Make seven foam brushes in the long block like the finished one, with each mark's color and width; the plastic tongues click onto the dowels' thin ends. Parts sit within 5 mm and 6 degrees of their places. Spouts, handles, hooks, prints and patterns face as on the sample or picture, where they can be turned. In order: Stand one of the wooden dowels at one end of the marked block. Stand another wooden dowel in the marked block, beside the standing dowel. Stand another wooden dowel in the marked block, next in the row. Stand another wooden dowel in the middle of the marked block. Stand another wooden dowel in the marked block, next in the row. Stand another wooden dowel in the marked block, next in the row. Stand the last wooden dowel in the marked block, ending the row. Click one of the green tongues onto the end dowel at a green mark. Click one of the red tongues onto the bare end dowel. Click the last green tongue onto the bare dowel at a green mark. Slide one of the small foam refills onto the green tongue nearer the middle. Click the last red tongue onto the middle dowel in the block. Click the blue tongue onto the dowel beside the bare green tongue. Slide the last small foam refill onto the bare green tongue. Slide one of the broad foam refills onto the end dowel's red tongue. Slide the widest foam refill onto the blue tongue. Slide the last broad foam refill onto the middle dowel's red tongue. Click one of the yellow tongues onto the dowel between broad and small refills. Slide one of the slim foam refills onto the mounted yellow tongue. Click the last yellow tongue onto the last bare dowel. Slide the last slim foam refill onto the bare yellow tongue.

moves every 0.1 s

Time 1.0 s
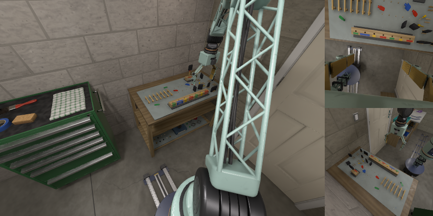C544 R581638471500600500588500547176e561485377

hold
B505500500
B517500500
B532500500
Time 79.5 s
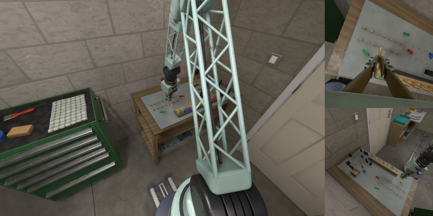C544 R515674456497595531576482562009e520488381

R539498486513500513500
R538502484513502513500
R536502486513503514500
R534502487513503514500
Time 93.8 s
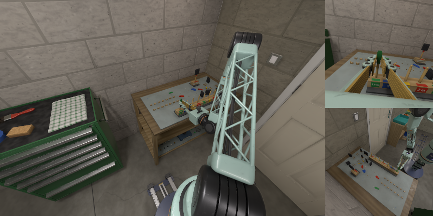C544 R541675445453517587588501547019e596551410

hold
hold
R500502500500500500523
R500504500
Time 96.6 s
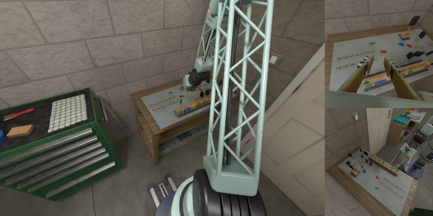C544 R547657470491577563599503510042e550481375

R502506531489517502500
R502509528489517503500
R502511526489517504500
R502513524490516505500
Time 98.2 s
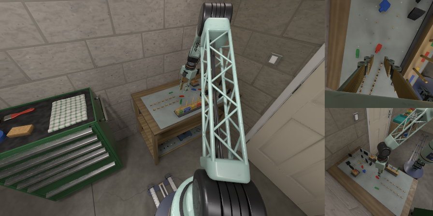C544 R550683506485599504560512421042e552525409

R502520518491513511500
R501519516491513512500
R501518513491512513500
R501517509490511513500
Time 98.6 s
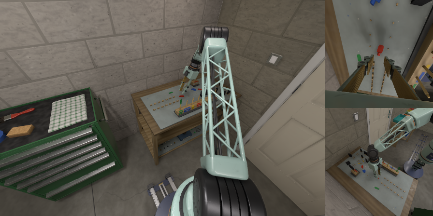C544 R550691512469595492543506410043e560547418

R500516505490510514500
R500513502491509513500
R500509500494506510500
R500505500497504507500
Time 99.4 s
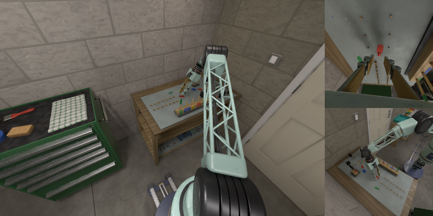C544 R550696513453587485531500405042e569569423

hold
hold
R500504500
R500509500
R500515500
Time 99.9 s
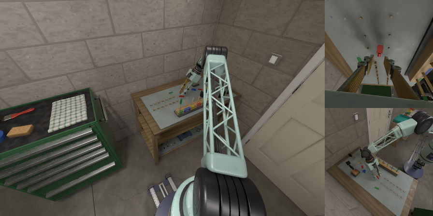C544 R550698513453587485531500405042e569570423

R500518500
R500516500
R500511500
R500506500
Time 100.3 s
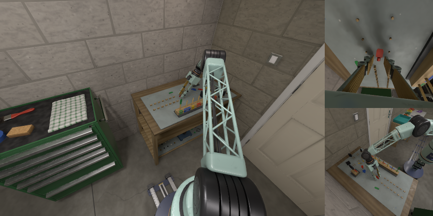C544 R550704513453587484531500405042e569575424

R500504500
hold
hold
hold
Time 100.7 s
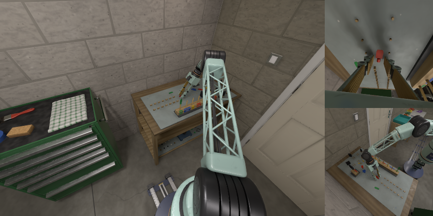C544 R550705513453587485531500405043e569576424

R500500500500499500460
R500500500500499500460
R500500500500500500460
R500500501500501500466
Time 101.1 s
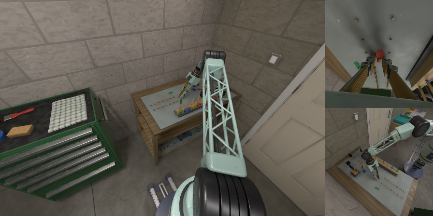C544 R550705513453587485531500405026e569576424

hold
hold
R500499500
R500497500
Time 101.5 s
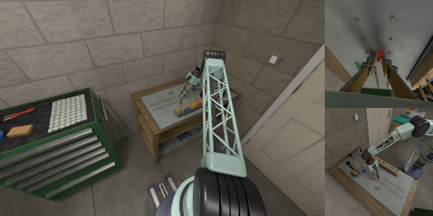C544 R550705513453587485531500405026e569576424

R500492500501499500500
R500487500503497499500
R505483498506495497500
R513479497511492495500
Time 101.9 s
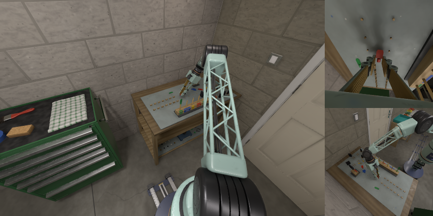C544 R552699512455589488536506407026e569568422

R521476495515490493500
R525476495516489493500
R526476494515489492500
R527476495514490492500
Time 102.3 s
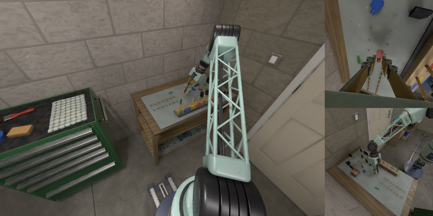C544 R562689510464593504551523417026e571544415

R526476494515490492500
R526477495515489493500
R525477494514489493500
R526476495514489493500
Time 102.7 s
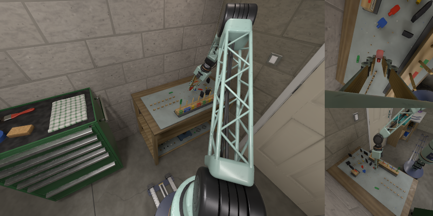C544 R573680508471594521566535434026e574525405

R526477495515489493500
R526478494515490494500
R525481494514490494500
R525484494513490494500
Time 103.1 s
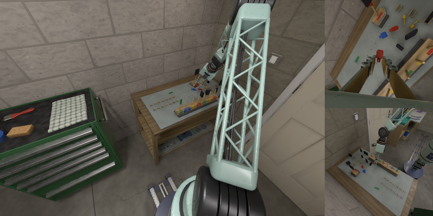C544 R584670506475590537579541453026e578512396

R524488495512491495500
R523491495512492495500
R523492495511492495500
R523495495511492496500
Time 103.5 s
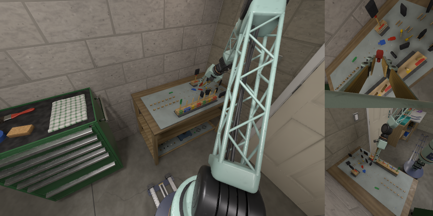C544 R594667503477584549586541470026e585507390

R523497495511492496500
R524498495512492496500
R525498495512492495500
R527499494512492495500
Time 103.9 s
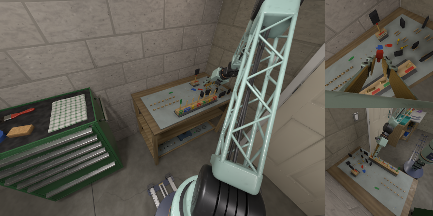C544 R605666501476576560591539488026e593507386

R528500494513491495500
R531500493515490495500
R534500493516489494500
R534500492517489494500
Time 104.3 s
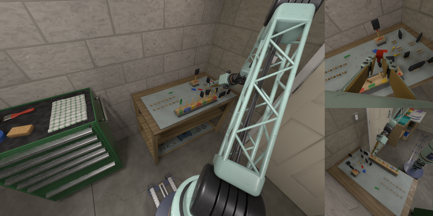C544 R616666498473567569595532506026e606511383

R532501493517489495500
R530502493516489495500
R526503494516489495500
R522505495517489494500
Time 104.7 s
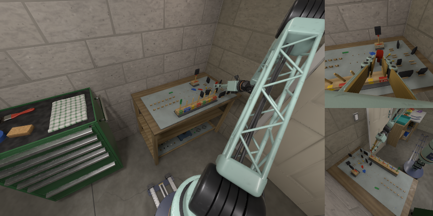C544 R630666495465550579594518530026e621521380

R516508497517490494500
R508512498516490495500
R502512499514491496500
R500510500510493497500
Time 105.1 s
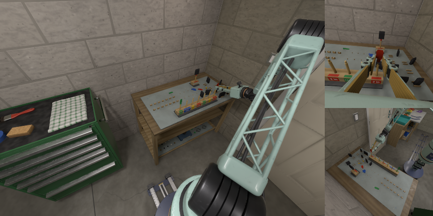C544 R634671494457537583589502545026e632535380

R499506500506496499500
hold
hold
hold
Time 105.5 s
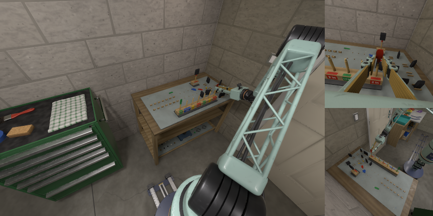C544 R634671494455534583588500547026e635540381

R500501500500500499500
hold
R500500500
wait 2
R500503500
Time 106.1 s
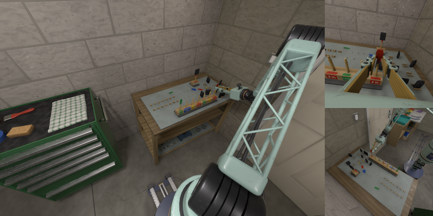C544 R634672494456534583588500547026e634539381

R500506500
R500508500
R500507500
R500504500
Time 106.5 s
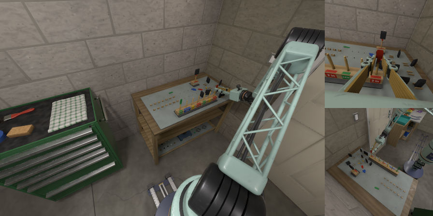C544 R633675494455534583588500547026e635542382

hold
hold
R500502500
R500505500
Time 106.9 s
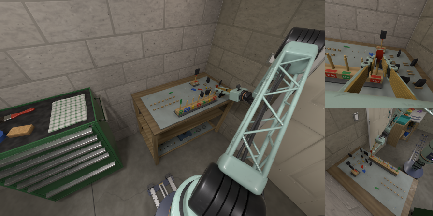C544 R633675494455534583588500547026e635542382

R500507500
R500508500
R500507500
R500507500
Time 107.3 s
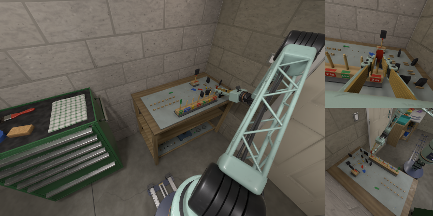C544 R634677495455533583588500548026e636544383

R500504500
R500501500
R499498500
R499495500
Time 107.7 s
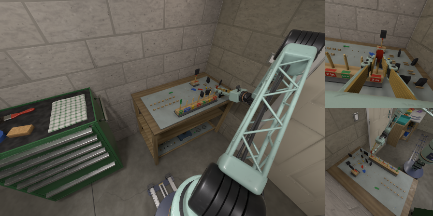C544 R633676494455534583588500547026e636544382

R500495500
hold
hold
hold
hold
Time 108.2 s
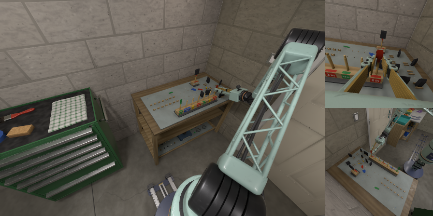C544 R633675494455534583588500547026e635543382

hold
R500502500500500500513
R500504500
R500504500
hold
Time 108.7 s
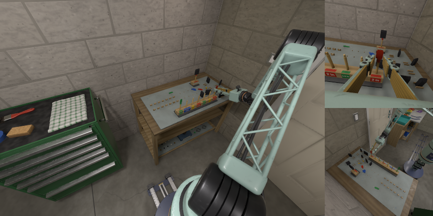C544 R633677494455534583588500548038e636544382

hold
R500499500
R501493499
R502485497
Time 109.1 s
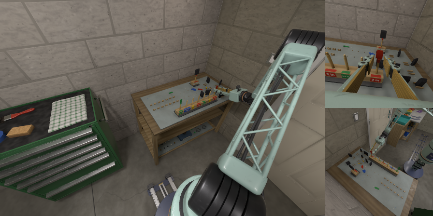C544 R634676494455534583588500547039e635543382

R503471493
R503461492
R499460493497501500500
R493468497494503501500
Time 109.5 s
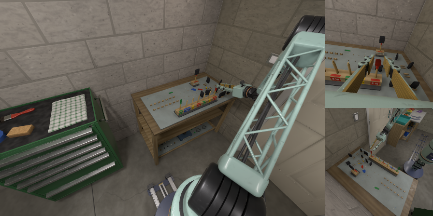C544 R634661491457535583589500546039e633529377

R482479503490506502500
R473489509487508503500
R464495513485510503500
R458498514484511502500
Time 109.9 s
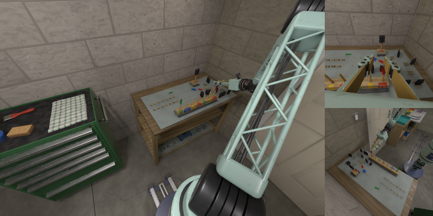C544 R624655494464547581593511535039e618514377

R453499515483511502500
R450501517483511502500
R449501517483511502500
R450500517483511502500
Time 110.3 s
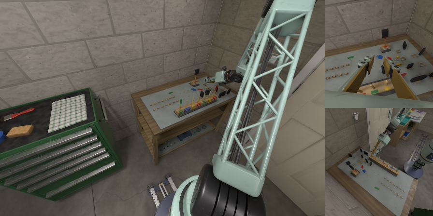C544 R603656501474563573596522515039e596503382

R456500515485510502500
R462501513487508501500
R466502511489507501500
R471502509490506501500
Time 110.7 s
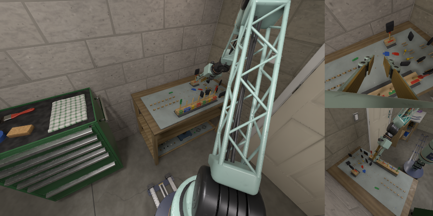C544 R586656507481576562597526498039e578499386

R475504508491506502500
R477504508492506502500
R477506508493505502500
R478506507493505501500
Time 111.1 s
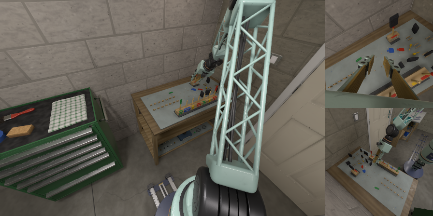C544 R577657510484582555596527488039e570500389

R479508507493505501500
R478509507492505502500
R478510508492506502500
R477512508492506501500
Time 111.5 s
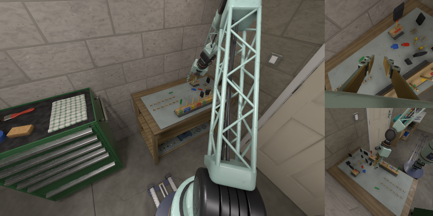C544 R567661514486588545593527477039e562504394

R475513507492506501500
R474517509490507502500
R470520510489508502500
R466524511487509502500
